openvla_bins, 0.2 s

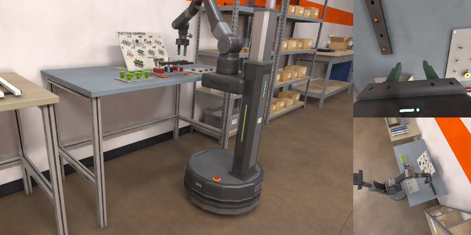R 43 -525 2117, -5 95 32, 69 26 -67, 58. Base. Camera 1153, 5 -94 -33

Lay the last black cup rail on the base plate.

133 119 164 128 128 128 134 128 128 128
